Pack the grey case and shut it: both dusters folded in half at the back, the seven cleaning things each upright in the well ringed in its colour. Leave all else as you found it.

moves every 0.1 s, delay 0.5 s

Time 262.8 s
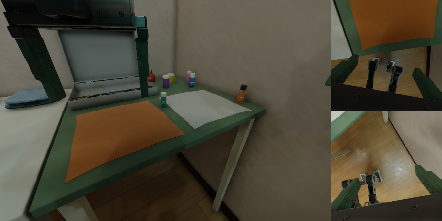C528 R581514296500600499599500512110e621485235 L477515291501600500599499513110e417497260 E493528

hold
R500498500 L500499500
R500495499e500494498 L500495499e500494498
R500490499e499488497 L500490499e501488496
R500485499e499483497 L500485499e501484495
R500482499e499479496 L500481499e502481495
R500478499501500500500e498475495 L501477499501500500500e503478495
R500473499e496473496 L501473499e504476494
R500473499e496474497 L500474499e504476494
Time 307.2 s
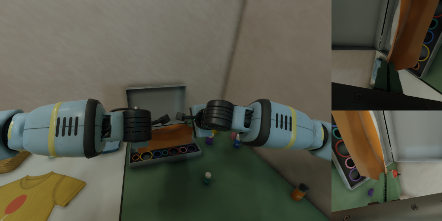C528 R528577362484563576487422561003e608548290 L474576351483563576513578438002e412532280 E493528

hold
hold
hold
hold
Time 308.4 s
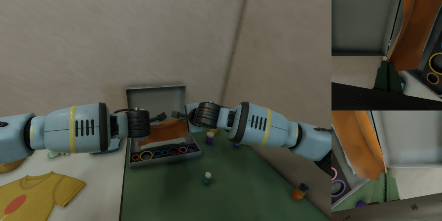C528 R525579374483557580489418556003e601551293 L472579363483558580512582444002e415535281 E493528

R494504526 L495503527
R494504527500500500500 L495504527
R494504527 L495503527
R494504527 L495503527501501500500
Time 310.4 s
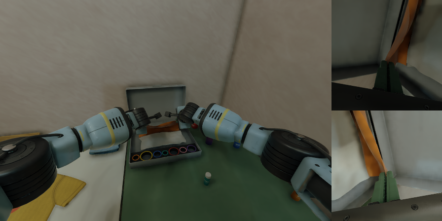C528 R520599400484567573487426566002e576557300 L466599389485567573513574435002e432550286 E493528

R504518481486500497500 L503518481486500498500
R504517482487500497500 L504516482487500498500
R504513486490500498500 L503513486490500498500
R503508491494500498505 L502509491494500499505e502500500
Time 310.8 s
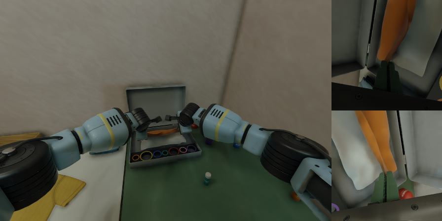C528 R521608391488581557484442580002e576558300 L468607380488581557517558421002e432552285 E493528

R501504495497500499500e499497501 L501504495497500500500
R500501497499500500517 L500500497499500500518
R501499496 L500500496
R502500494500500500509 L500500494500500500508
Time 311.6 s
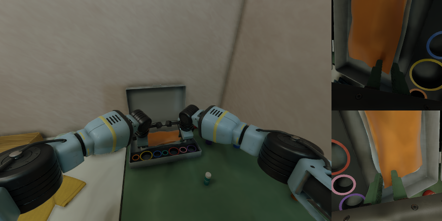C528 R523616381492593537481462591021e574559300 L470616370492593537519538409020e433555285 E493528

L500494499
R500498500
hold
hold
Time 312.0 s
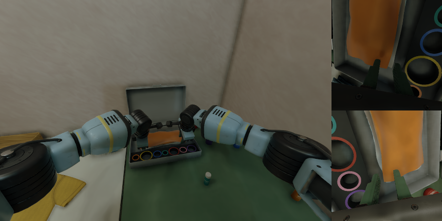C528 R524614378492593537481462591028e577558300 L471614367492593537519538409027e431554285 E493528

R500493499 L500493499
R500485498499500499500 L501485497499500500503
R501475495498500499500 L501474494498499499500
R502468489497500499510 L502467488496499499507
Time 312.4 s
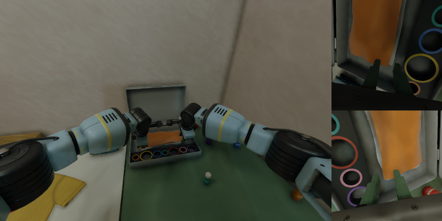C528 R524613378492593537481463591028e579557300 L471612367492593537519538409027e429552285 E493528

R505465479495500499500 L501465476494500499500
R506470471493500498510 L499469463493499498500e476479495
R505481478494500499500 L487479456494497498500
R503492489497500499504 L474488455496496498500
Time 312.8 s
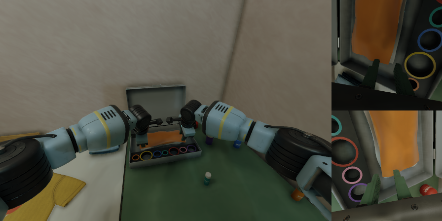C528 R524608377493593536481464591028e579555300 L471608366492593536519537409030e429551285 E493528

L466494457497496498500
R500500500499500500503 L464496458498496498500
R500500500 L464496457498495498500e453496474
R500500500500500500503 L464495456498495498500
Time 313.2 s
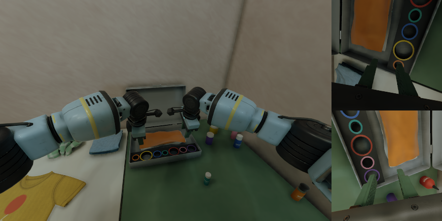C528 R526594368494596529480471593042e583549299 L471593354494596529521529407037e422543284 E493528

L464495456498495498500
R500501500500500500503 L464497457498495498500
L464496458498496498500
R500500500500500500504 L464495457498495498500
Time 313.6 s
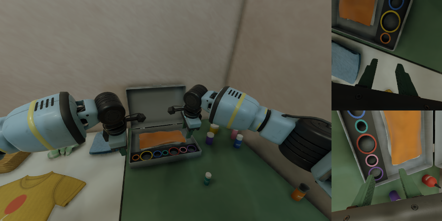C528 R527593367494596527480473594049e585548299 L457590335495597526528526407037e401541276 E493528

L464495457498495498500
L465496458498495498500e470500455
L466496460498496499500e475499453
R500499500500500500503 L470496464498496499500
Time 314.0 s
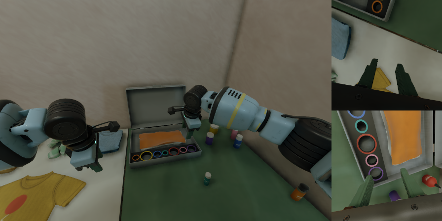C528 R527594367494596527480473594055e585548299 L441588317496597524535524409037e383541262 E493528

L478497473498497499500
R500500500 L486499484499498499500
L494500493
hold
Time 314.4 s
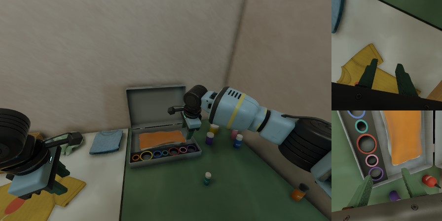C528 R526594367494596527480473594059e585548299 L426585299497597522542521412037e368541244 E493528

L500500500
hold
hold
B500501508
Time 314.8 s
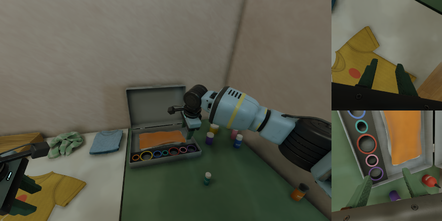C528 R526593367494596527480473594062e585548299 L418584289498598521545520413037e361542229 E493528

B501502523
B501502539
B501503552
B502504562
B502504568
B502504570
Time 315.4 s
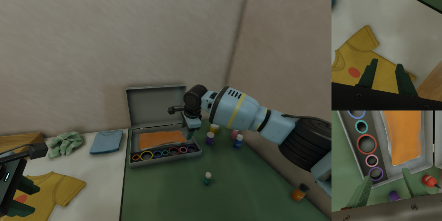C528 R526594367494596527480473594062e584548299 L417584288498598521545519413037e361542228 E493528

B502504568
B501504561
B501503552
B501502539
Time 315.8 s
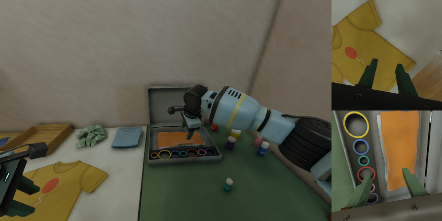C528 R526593367494596527480473594062e584548299 L417584289498598521545519413037e361542228 E493528

B501501523
hold
hold
hold
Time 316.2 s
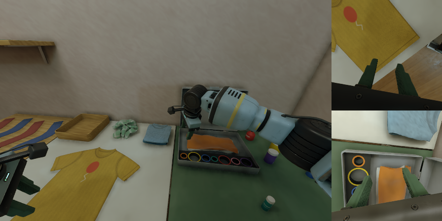C528 R526594367495596527480473594062e584548299 L417584289498598521545519413037e361542228 E493528

hold
hold
R503500499500502501500
R506500499499505501500
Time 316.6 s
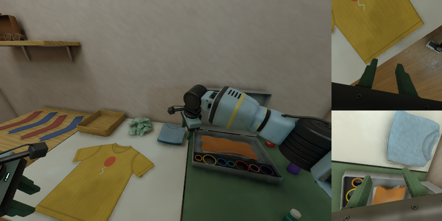C528 R527593367495596527480473594062e585548299 L418584289498598521545519413037e361542228 E493528

R512501498499510502500
R517501496498515504500
R523502494497520505500
R529502493497525506500
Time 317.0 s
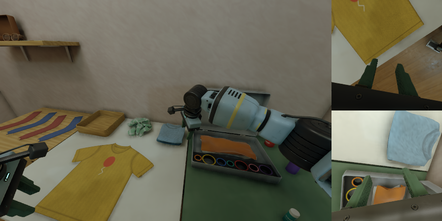C528 R526593367494596527480473594062e585548299 L417584289498598521545519413037e361542228 E493528

R533502492497529507500
R536502491496531507500e527501489
R538503490495532507500
R538502490496533507500
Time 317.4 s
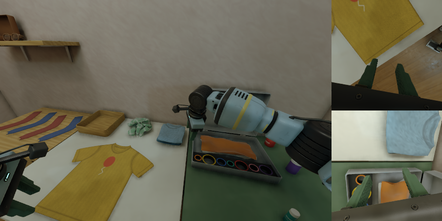C528 R533594365495597526499474597062e589549298 L418584289498598521545519413037e361542228 E493528

R538503490496533507500
R537502491496533506500
R537503491496533506500
R537502491496533506500e522500484
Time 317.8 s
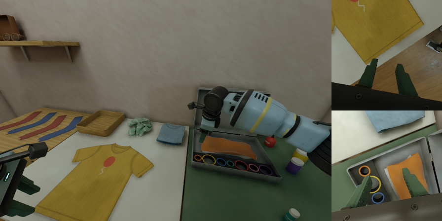C528 R547595361496597523543481588062e599550294 L417584289498598521545519413037e361542228 E493528

R538502491496534505500e521498484
R538502491496534505500e519499485
R537503490496533505500
R538502490497533504500
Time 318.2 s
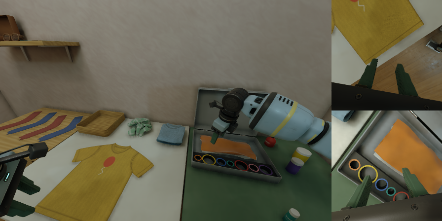C528 R563596357497598519582492557062e611552288 L417584289498598521545519413037e361542228 E493528

R538503490497533503500
R537503491497533504500
R537502491497534504500
R538502491496534503500
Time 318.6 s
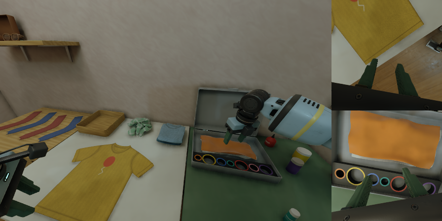C528 R580596353497599514600501510062e620552281 L418584288498598521545519413037e361542228 E493528

R538502491496533502500e511495486
R537502490497533502500
R537502490498534502500
R537503490497533502500
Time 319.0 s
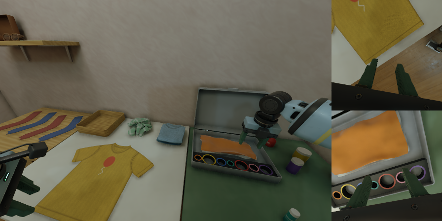C528 R596597349498599511591506460062e627553274 L417584288498598521545519413037e361542228 E493528

R538503491497534501500
R536502491497533501500
R534502491497531500500
R531502492498528500500
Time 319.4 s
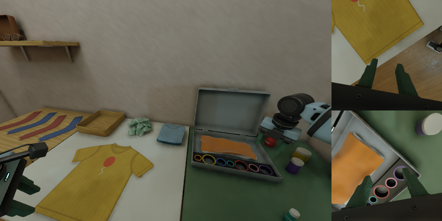C528 R613599344499600507560506420062e632552268 L417584289498598521545519413037e361542228 E493528

R525502494499522500500
R519501495499517500500
R513501497499512500500
R508500498499507500500
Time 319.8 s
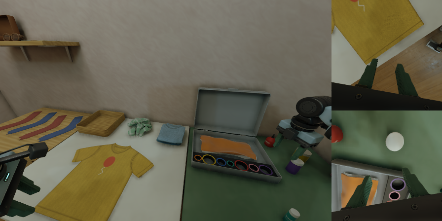C528 R629599340499600503513503401062e635552263 L417584289498598521545519413037e361542228 E493528

R503500499
R501500500500501500500
hold
hold
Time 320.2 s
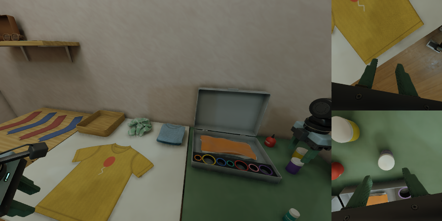C528 R639600337500600500482500402062e637552261 L417584289498598521545519413037e361542228 E493528

R503503499
R506507498500500499500
R505516498
R503524498
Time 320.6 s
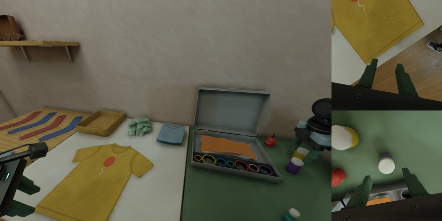C528 R641600337500600500477500403062e637552261 L417584289498598521545519413037e361542228 E493528

R501528499e501503497
R500527500
R500520501
R500514500
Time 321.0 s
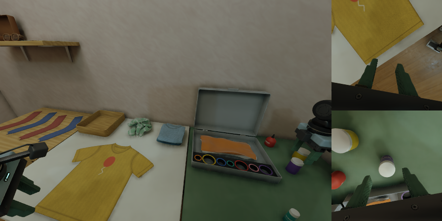C528 R642602337500600500477500403062e637553261 L417584289498598521545519413037e361542228 E493528

R500506500
hold
R500500500
hold
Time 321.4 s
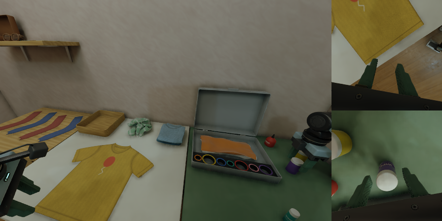C528 R643614336500600500477500403062e637554260 L417584289498598521545519413037e361542228 E493528

R500500500500499500460
R500500500500499500460
R500500500500500500460
R500500500500500500462
R500499500
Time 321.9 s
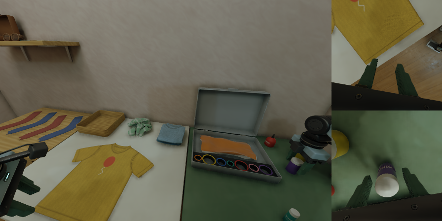C528 R643616336500600500477500403062e637556260 L417584289498598521545519413037e361542228 E493528

R500494500
R500487500
R499477500
R496469499
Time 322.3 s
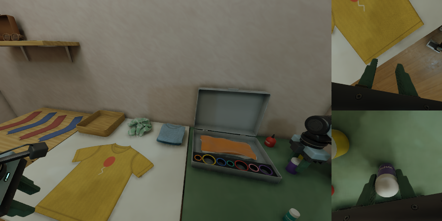C528 R643616336500600500478500403037e637556260 L417584289498598521545519413037e361542228 E493528

R485469498
R471474497
R460484497500500501500
R454493497
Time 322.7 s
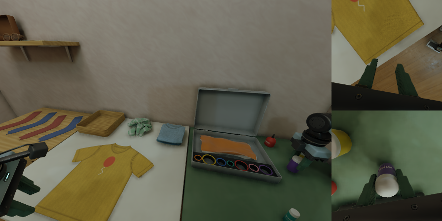C528 R643612336500600500478500403037e637555260 L417584289498598521545519413037e361542228 E493528

R452499496500500500500
R455501496e497498505
R464507497e497499505
R476513498e497503505
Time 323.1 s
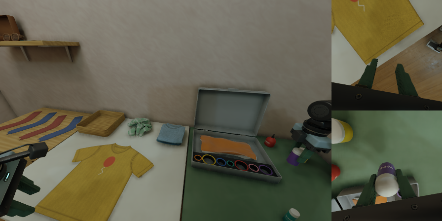C528 R634600335501600500478500403037e638552259 L417584289498598521545519413037e361542228 E493528

R487516499e498505503
R496514500e499505501
R499508500
hold
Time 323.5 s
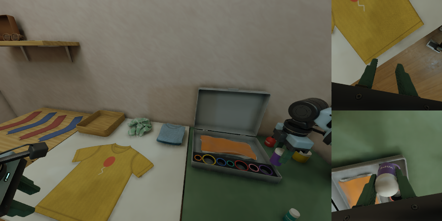C528 R614600334501600500478501402037e637552261 L417584288498598521545519413037e361542228 E493528

hold
hold
hold
R501500500
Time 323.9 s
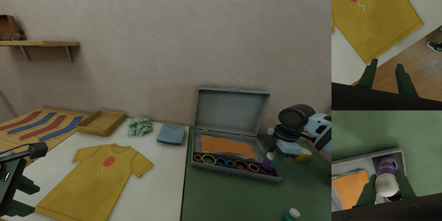C528 R609606333500600500478500403037e636554262 L417584289498598521545519413037e361542228 E493528

R501502499
R500504498
R500505498
R500505499
R500506500
R500506500
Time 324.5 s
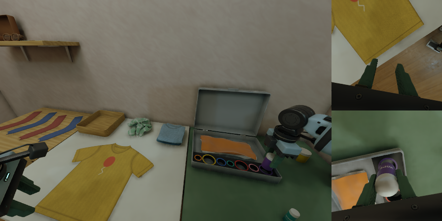C528 R609606333500600500478500403037e636554262 L417584289498598521545519413037e361542228 E493528

R500506500
R500505500
R500505500
R500506500
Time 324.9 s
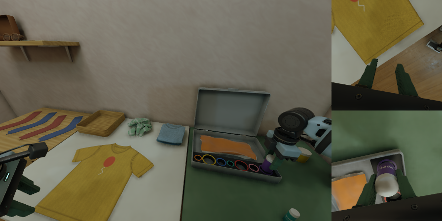C528 R609608333500600500478500403037e636554261 L417584289498598521545519413037e361542228 E493528

R500506500
R500506500
R500506500
R500506500
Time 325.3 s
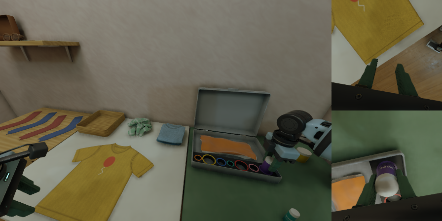C528 R609611333500600500478500403037e636555261 L417584289498598521545519413037e361542228 E493528

R499505500
R499505500
R500504500
R500500500
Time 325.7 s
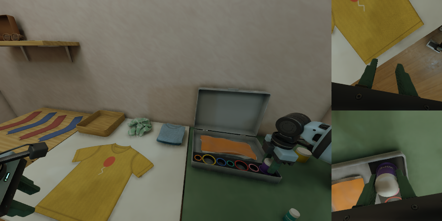C528 R609614333500600500478500403037e636556261 L417584289498598521545519413037e361542228 E493528

hold
hold
hold
hold
